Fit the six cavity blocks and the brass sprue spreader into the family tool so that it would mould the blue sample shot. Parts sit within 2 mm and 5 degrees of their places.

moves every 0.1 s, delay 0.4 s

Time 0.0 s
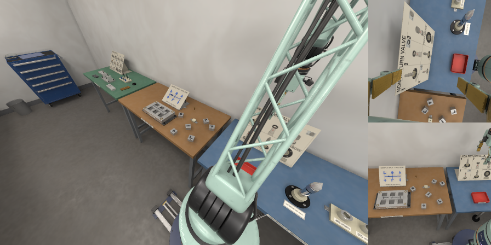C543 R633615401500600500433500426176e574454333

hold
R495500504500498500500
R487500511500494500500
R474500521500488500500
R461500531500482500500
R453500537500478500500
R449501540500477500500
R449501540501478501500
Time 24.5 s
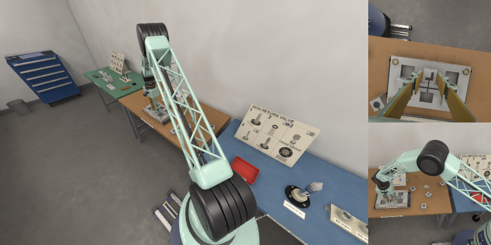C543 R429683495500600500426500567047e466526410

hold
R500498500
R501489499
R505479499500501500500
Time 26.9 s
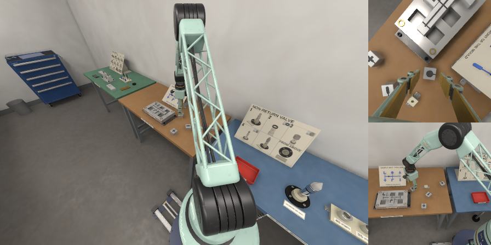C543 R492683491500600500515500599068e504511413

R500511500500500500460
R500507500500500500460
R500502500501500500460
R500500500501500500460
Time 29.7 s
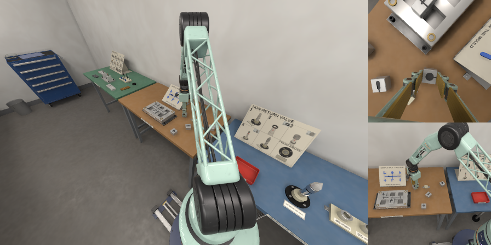C543 R501692493500600500515500599047e510517417

hold
hold
R500499500
R500497500
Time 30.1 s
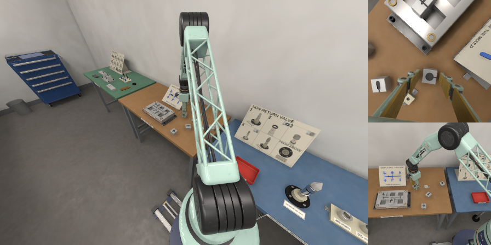C543 R501692493500600500514500599068e510517417

R500496500
R500496500
R500496500
R500496500
R500496500
R500496500
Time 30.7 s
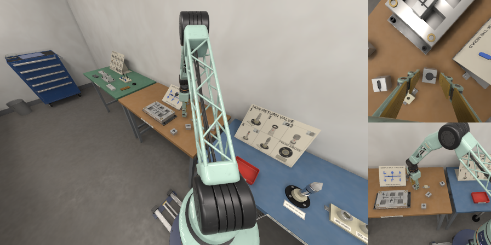C543 R501691493500600500514500599068e510517417

R500496500500497500500
R500496500500492500500
R500497500500480500500
R500496499500469500500
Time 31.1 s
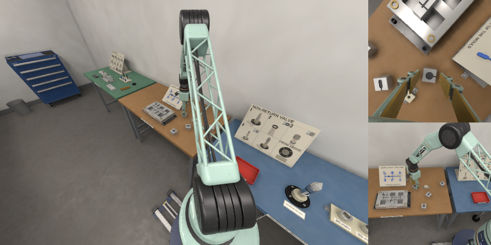C543 R501689493500600500514500599068e510516416

R500496499500461500500
R500495500500458500500
R500496500499457500500
R501496500499457500500
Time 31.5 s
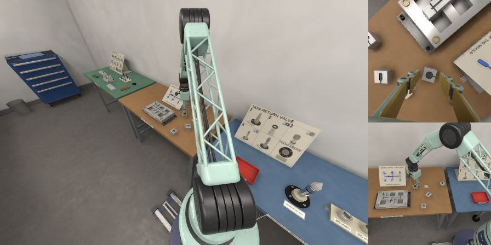C543 R501688493500600500495500600068e510515416

R501496500500457500500
R500495501500458500500
R500495500500460500500
R500497500500465500500
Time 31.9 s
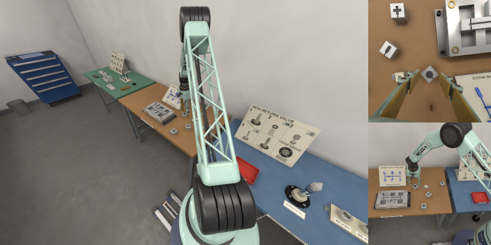C543 R501686493500600500439500579068e510513415

R500497500500477500500
R500496500500489500500
R500496500500496500500
hold
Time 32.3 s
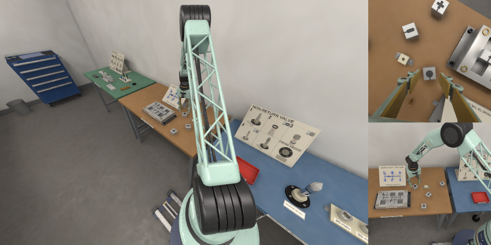C543 R502684493500600500405500531068e510512414

R500501500
R500503500
hold
hold
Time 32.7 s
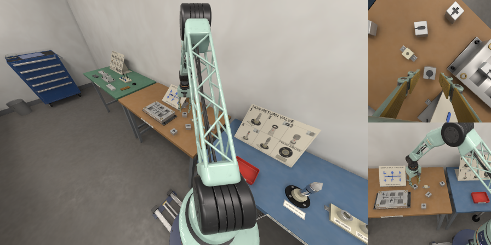C543 R502683493500600500401500515068e510511414

hold
R500509500
R500517500
R500522500
R500518500500500500460
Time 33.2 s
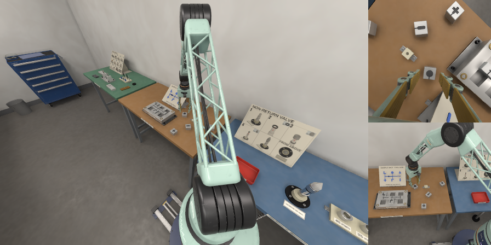C543 R502683493500600500401500515068e510511414

R500511500500500500460
R500507501500500500460
hold
R500500500501500500460
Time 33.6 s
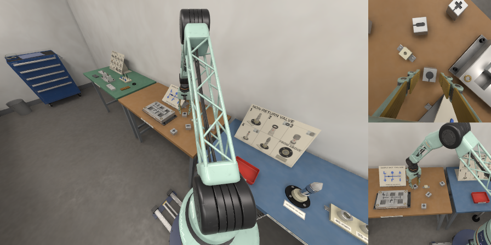C543 R502690493500600500401500515068e510515416

R500500500501500500490
R500500500500500500490
R500500500500500500490
hold
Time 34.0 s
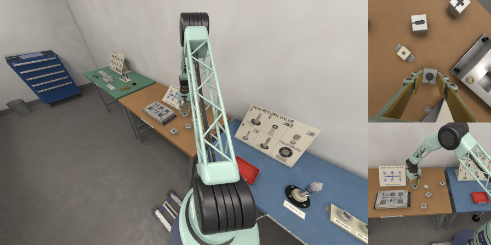C543 R502692493500600499401500515048e510518418

hold
hold
R500490500500499500500
R499478501500496500500
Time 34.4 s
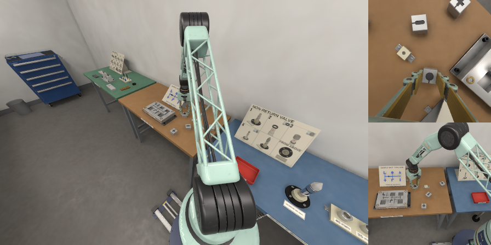C543 R502692493500600500401500515047e510518417

R494465502500486500500
R488461503500474500500
R479465506500463500500
R472470507500457500500
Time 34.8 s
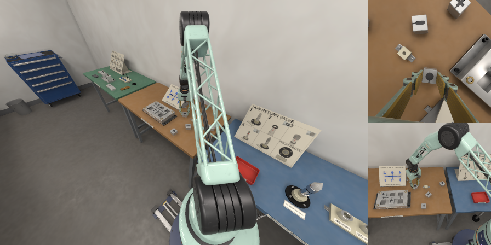C543 R502690493500600500401500514047e510517417

R467479510500454499500
R463485510500453500500
R461491511500453500500
R460495512500453501500
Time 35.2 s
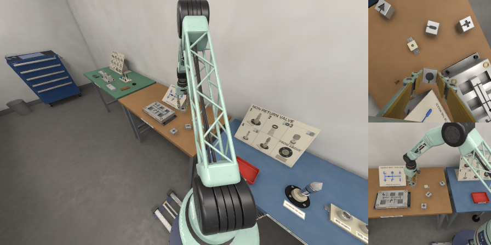C543 R495676495500600500404500473047e508509412

R461496512501453501500
R461497511501453501500
R461497510501453501500
R460497511501454501500
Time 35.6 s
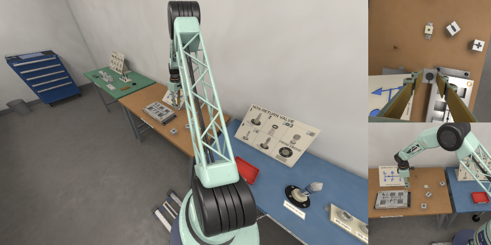C543 R480671499501600499442500419047e499510411

R460497511501454501500
R460499511501454501500
R462500511500459501500
R465503510501465501500
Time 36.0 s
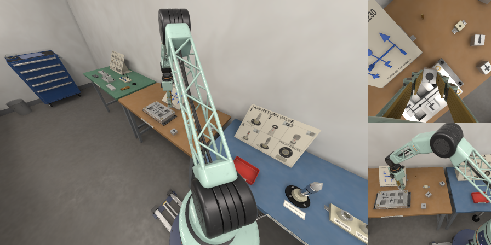C543 R464670503501600499506499400047e490515412

R475507507501478501500
R486509503501491501500
R495507502501498502500
R499504501
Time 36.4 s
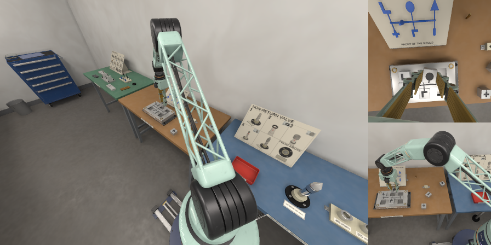C543 R448670508501600499563498423047e480522414

R501501500
R501501500
R500501500
hold
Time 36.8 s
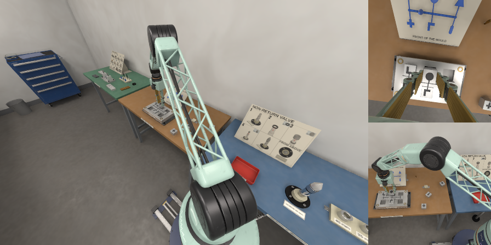C543 R442674509500600500574500433047e476527415

hold
hold
R500501500
R500504499
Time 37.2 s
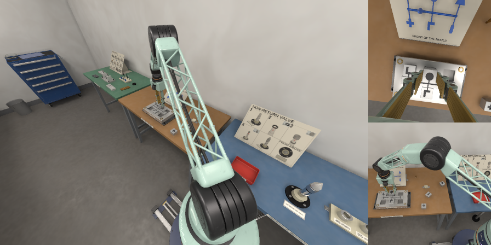C543 R442675509500600500574500433047e476528415

R500508499
R500510499
R500510499
R500510499
R500509500
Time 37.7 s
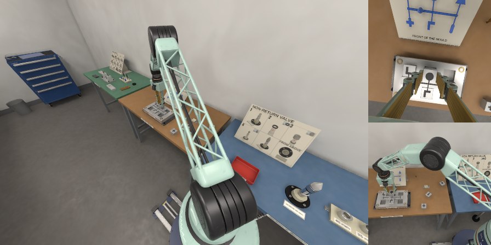C543 R442676509500600500574500432047e476528415

R500511500
R500506500
R500502500
hold
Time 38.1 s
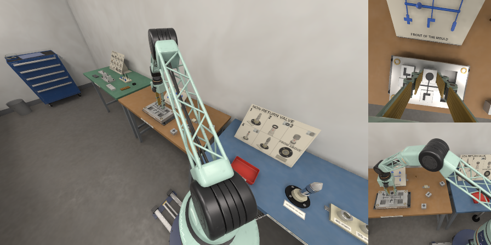C543 R442681509500600500574500432047e476531417

hold
R500502500500500500521
hold
hold
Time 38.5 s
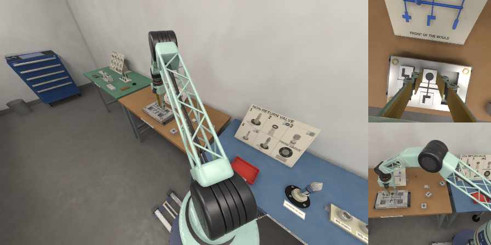C543 R442684509500600500574500432047e475533418

hold
hold
hold
R500494499
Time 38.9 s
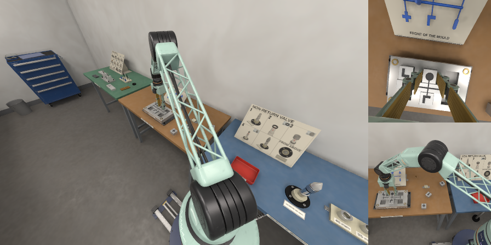C543 R442684509500600500574500432056e475533418

R501485499
R512478494500504500500
R530478485500510500500
R546484477500519500500
R553491472500528500500
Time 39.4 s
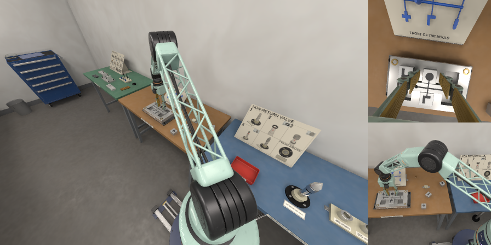C543 R442684509500600500574500432068e475533417

R555498471499534500500
R556501471498536500500
R556501472498537499500
R557502471498537499500
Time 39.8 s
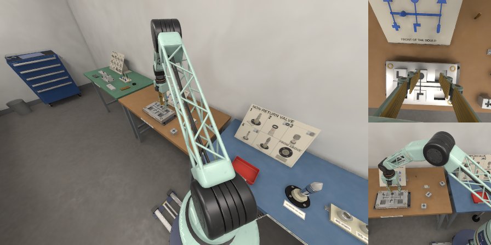C543 R453675504500600501564501423068e482520413

R556502471498537499500
R556502471498537499500
R555502472498537499500
R556502471497537499500
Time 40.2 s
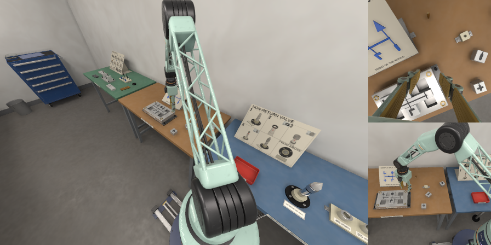C543 R476675492499600502518502402068e495508409

R556502472498537499500
R556502472498536499500
R556502471498537499500
R556501472498537499500
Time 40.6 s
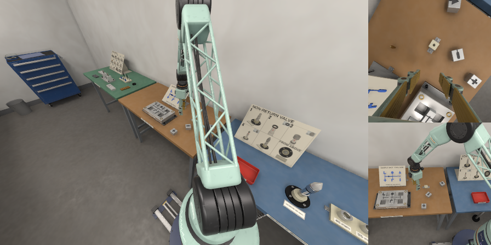C543 R499676480499600502465501406068e509500405

R555502472498537498500
R556502471498536498500
R555503472499536499500
R554503473499537499500
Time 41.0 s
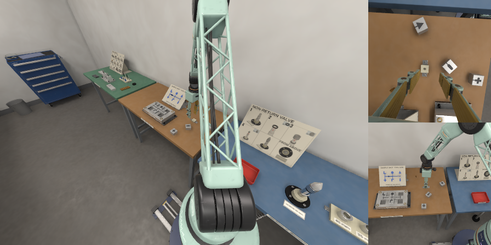C543 R522677468498600501422500437068e524494402

R547505476498533499500
R539508480498526498500
R528511486498516498500
R515512492499507498500
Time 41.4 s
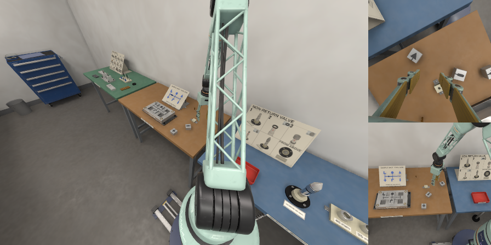C543 R545678456499600501401499485068e539490398

R506510498
R501506500
hold
hold
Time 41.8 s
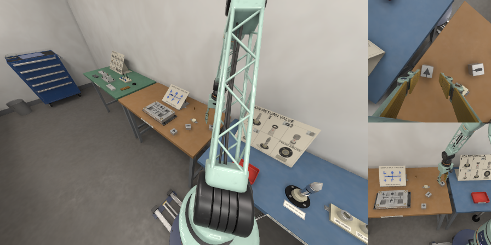C543 R561681448499600501403499524068e551490396

R500500500500500500500
hold
hold
hold
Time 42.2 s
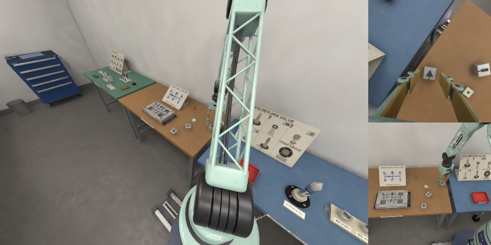C543 R563683447500600500403500525068e552492397

R500509501
R500517501
R500521500
R500518499500501500460
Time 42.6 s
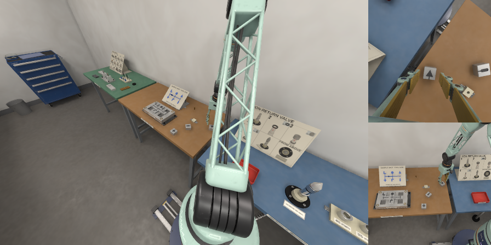C543 R563683447500600500403500525068e552492397

R500512500501501500460
R500507501501500500460
R500501499500500500460
R500500500500500500490
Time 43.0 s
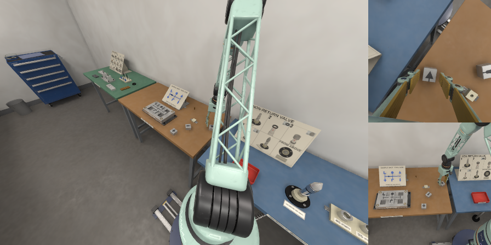C543 R563690447500600499403500525069e552496401

R500500500500500500490
R500500500500500499490
hold
hold
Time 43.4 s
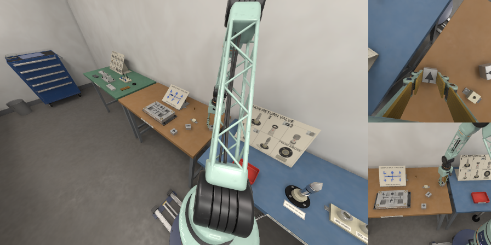C543 R563692447500600500403500526047e553499403

hold
hold
R497491501500499500500
R492481504500496500500
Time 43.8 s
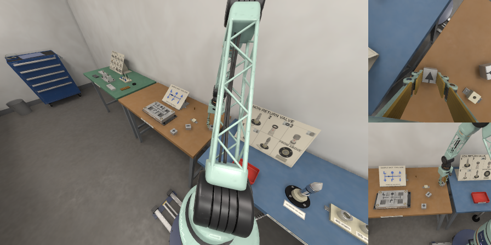C543 R563692447500600500403500526047e553499403

R475474512500487500500
R458474520500476500500
R445480525500466499500
R441485527500460500500
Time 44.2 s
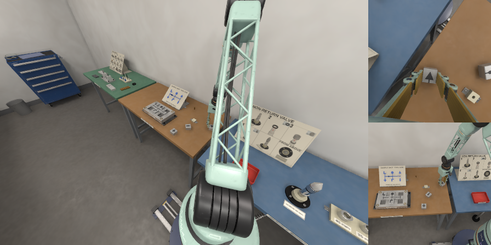C543 R562690447500600500403500525047e552498402

R441489528501457501500
R441490527501457502500
R441490527501457502500
R441491527501457502500
